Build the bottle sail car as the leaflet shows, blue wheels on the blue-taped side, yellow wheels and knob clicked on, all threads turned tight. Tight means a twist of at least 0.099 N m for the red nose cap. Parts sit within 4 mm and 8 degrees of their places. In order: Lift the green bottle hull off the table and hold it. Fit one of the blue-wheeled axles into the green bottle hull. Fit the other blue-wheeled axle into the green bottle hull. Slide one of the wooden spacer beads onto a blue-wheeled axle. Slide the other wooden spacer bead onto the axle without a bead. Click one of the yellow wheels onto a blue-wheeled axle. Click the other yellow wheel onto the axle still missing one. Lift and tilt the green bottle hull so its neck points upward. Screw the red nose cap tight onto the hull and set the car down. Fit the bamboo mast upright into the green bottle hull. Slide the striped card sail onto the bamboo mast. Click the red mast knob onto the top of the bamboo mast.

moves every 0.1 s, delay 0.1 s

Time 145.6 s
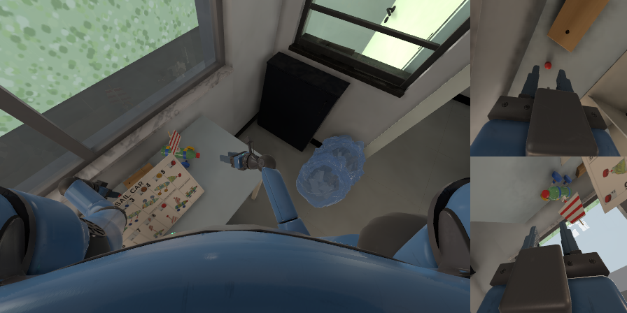C561 R490685352427553543433454442044e557653250 L346724316506598517594500466038e408640269

L500508502
L501517504499500500500
L501520504
L500519503
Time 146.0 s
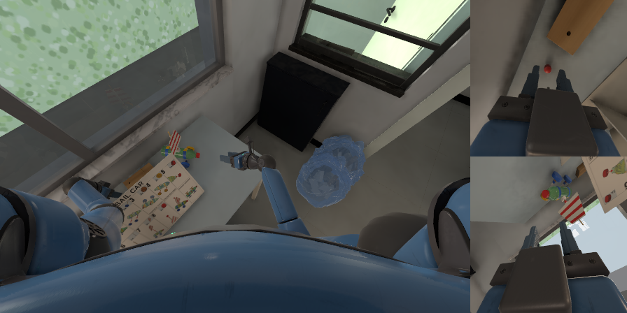C561 R490685352427553543433454442044e556653250 L346729317506599516594500466038e406638271

L500516502
L501512501
L501506500
hold
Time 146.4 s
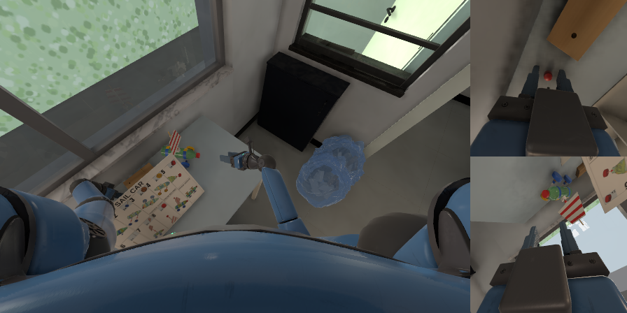C561 R490685352427553543433454442044e557653250 L346736318506599516594500466038e400633275

L500500500
hold
L500500500500500500463
hold
hold
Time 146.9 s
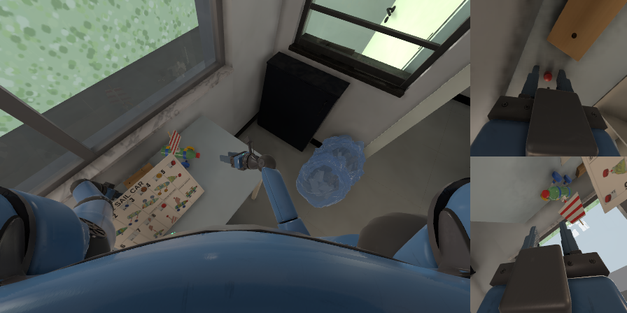C561 R490685352427553543433454442044e557653250 L346736318506599516594500466038e400633275

hold
hold
hold
hold
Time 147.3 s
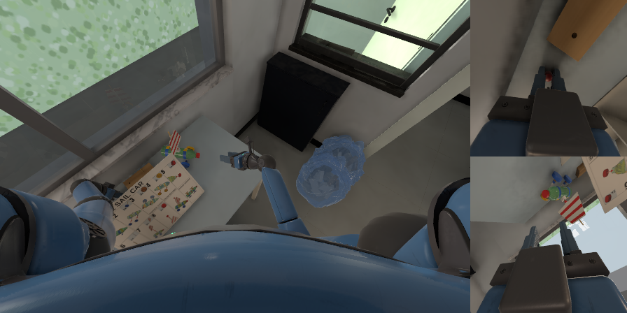C561 R490685352427553543433454442044e557653250 L346736318506599516594500466017e400633275

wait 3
L500489501
L501478501
L505469502
L508461505
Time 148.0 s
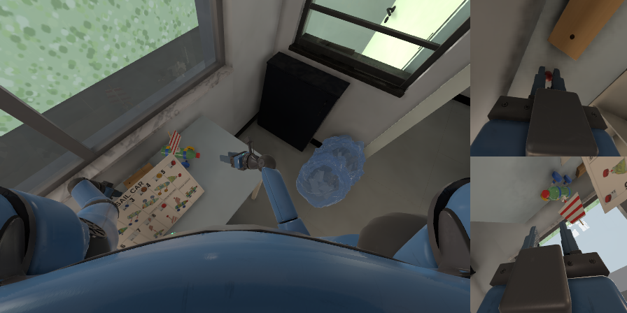C561 R490685352427553543433454442044e557653250 L346731318506599516594500466016e404637273

L510455507500499500500
L511451507
L511450508500499499500
L511450509500498499500
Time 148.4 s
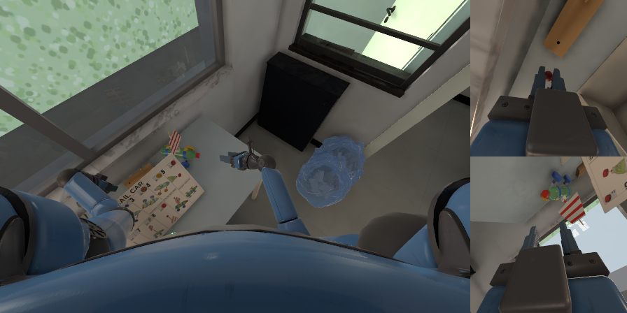C561 R489685352427553543433454442044e556653250 L350712321505599516594501467016e414643269

L511450508
L511449508500499500500
L511449509502498501500
L511449510503498503500
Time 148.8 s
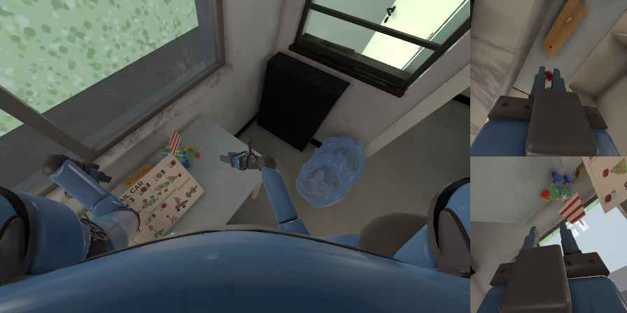C561 R490685352427553543433454442044e557653250 L354690324504599517595501469016e417644269

L512450511505498505500
L515453514507497506500
L523461520507496505500
L530469526507496504500
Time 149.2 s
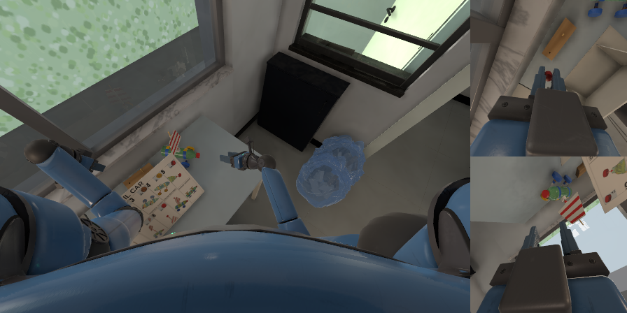C561 R490685352427553543433454442044e557653250 L360669329496597524596510473016e419645270

L536482530505496501500
L540493532503497498500
L542498532501498497500
L542500531500497496500
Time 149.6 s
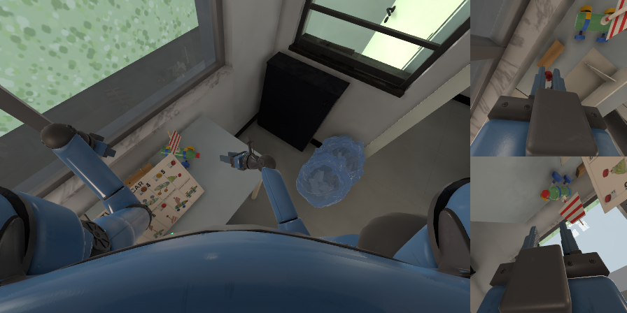C561 R489685352427553543433454442044e556653250 L375660342492595531597514480016e425646273

L542500531499497496500
L542500531499498496500
L542501531498497496500
L541503530496497496500
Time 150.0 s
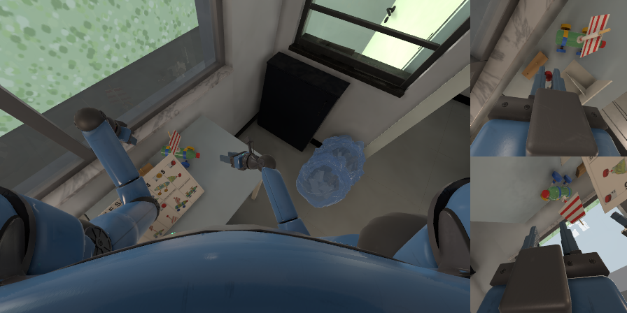C561 R490685352427553543433454442044e557653250 L394660356496596529598509484016e430645280

L541506529494497496500
L539509527494497496500
L534510523494497497500
L528509519495497498500
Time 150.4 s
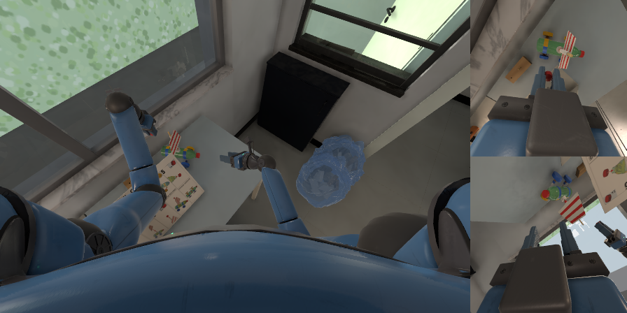C561 R490685352427553543433454442044e556653250 L411663369500598521599502488016e434641289

L520507515498497499500
L514505510
L507502505
hold
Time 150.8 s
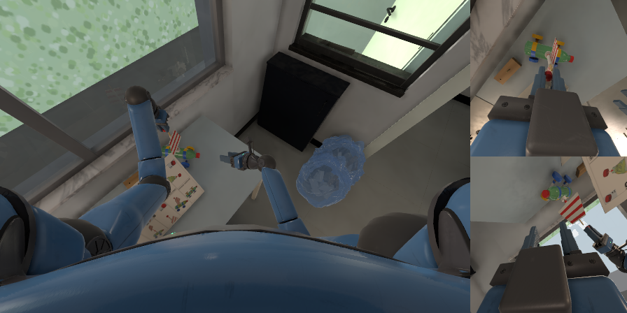C561 R489685352427553543433454442044e556653250 L421666376501599517600500492016e437638294

hold
L500500499
hold
hold
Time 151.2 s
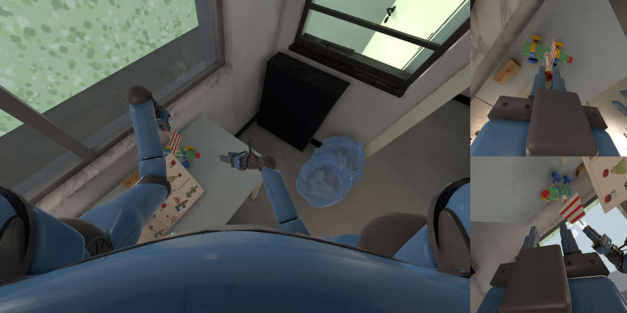C561 R490685352427553543433454442044e557653250 L421666377502599517600500492016e438638295

L502505500
L503509500
L503509499
L501506500
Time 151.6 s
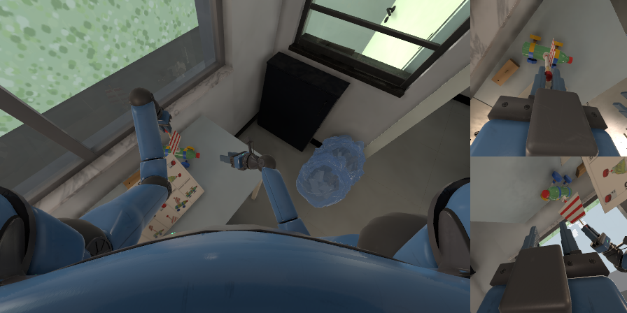C561 R490685352427553543433454442044e556653250 L422669377502599517600500492016e438639294

L497505501
L494503501
L493501501
L492500501
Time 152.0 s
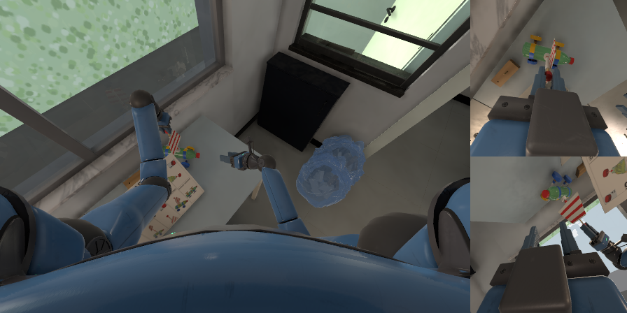C561 R490685352427553543433454442044e556653250 L421671377502599517600500492016e438639294

hold
hold
L504500499
L507501499
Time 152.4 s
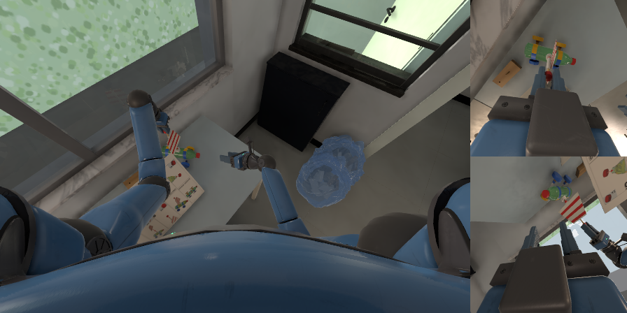C561 R490685352427553543433454442044e557653250 L419671377502599517600500492016e437639294

L506502499
L503503499
L501504499
L501505500
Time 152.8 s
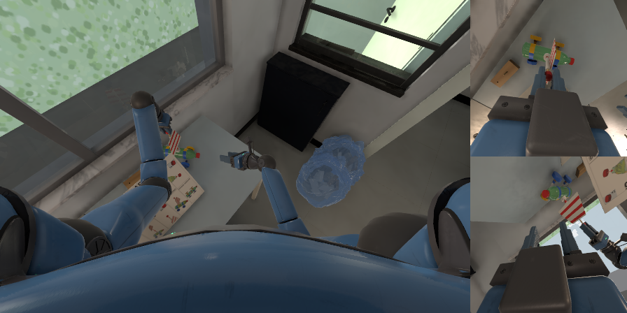C561 R489685352427553543433454442044e556653250 L421672377501598517600500492016e438639293

L501507500
L500510500
L500512499
L499514499
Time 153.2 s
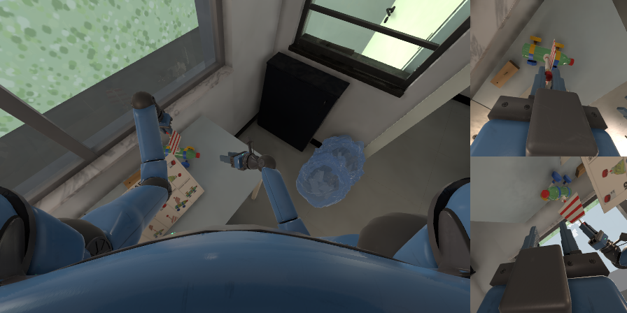C561 R489685352426553543433454442044e556653251 L421672378501598518600500492016e438639294

hold
L499513500
hold
hold
L500510499
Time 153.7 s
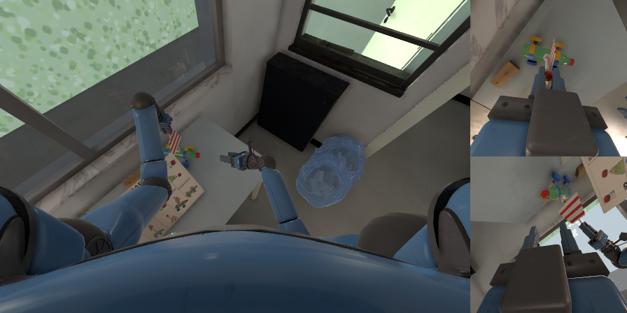C561 R489685352426553543433454442044e556653251 L421672378501598518600500492016e437639294

L500507499
L499504500
L499502500499500499516
hold
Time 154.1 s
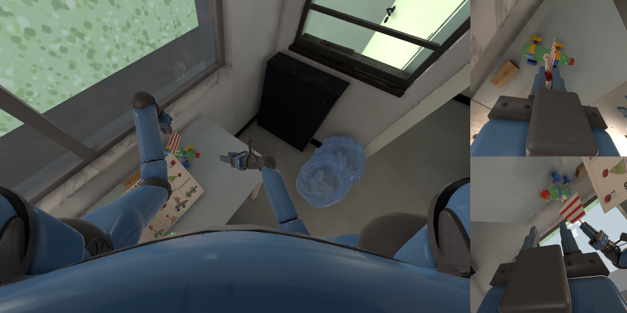C561 R489685352427553543433454442044e556653251 L421672377501598518600500492016e438639293

L500502499
hold
hold
L500500500
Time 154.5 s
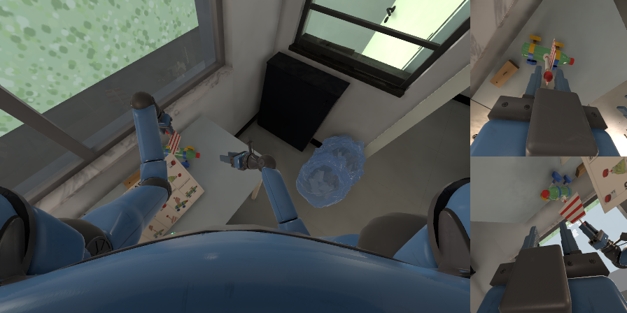C561 R489685352427553543433454442044e556653251 L421673377502598517600499492032e438639293

hold
hold
L500490499
L499480498
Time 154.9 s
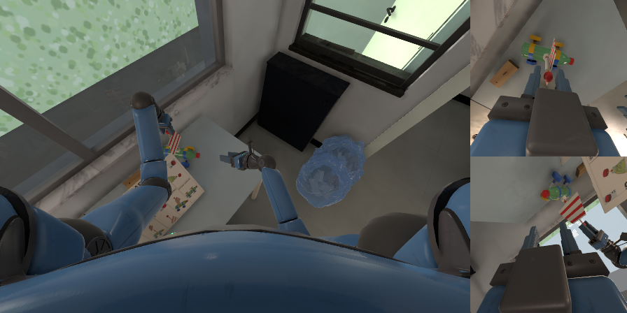C561 R490685352427553543433454442044e557653250 L421672377502599517600499492032e438639293

L493475498
L485475498
L473480498
L464486499
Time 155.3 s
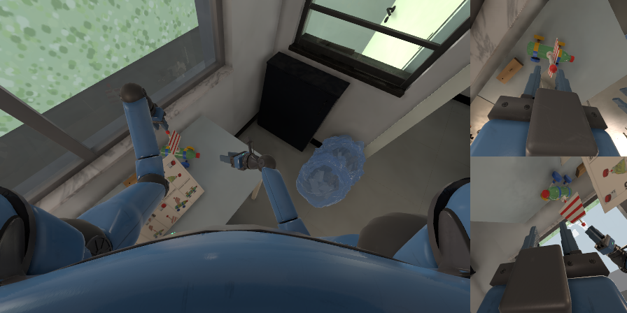C561 R489685352426553543433454442044e556653250 L417662376502598517600499492032e436638295

L463490499
L468491499
L477493499
L484495500
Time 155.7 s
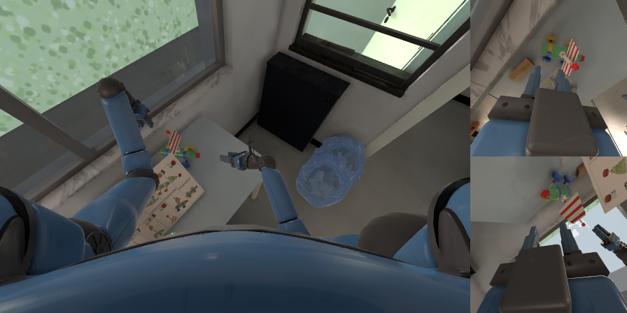C561 R490685352427553543433454442044e557653250 L402657375502599517600499492032e429634298

L492498500
hold
hold
hold
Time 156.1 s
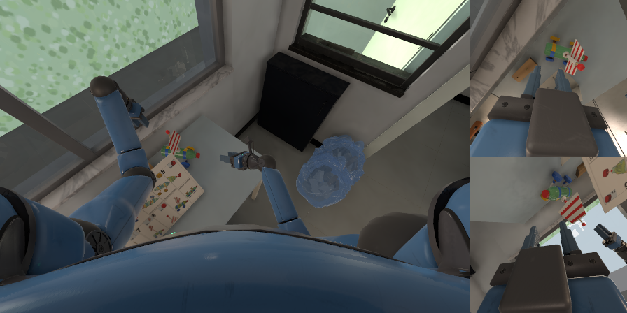C561 R490685352427553543433454442044e556653250 L399656375502599517600499492032e426633299

hold
hold
hold
hold
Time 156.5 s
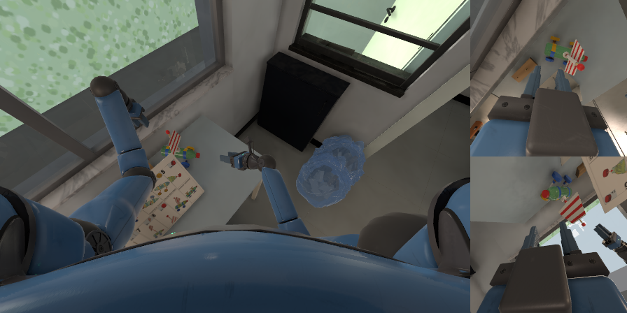C561 R490685352427553543433454442044e557653250 L399657375502599517600499492032e426633299

hold
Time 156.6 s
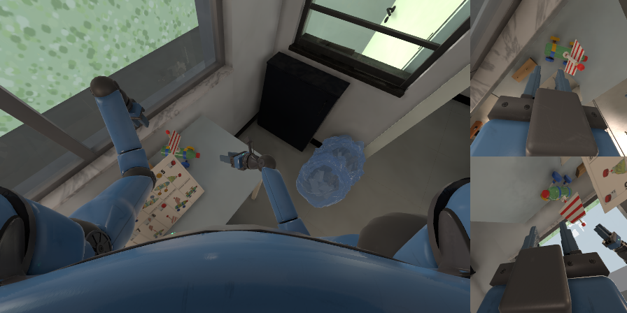C561 R490685352427553543433454442044e557653250 L399657375502599517600499492032e426633299

hold
hold
L500499499
hold
hold
L500500500
done
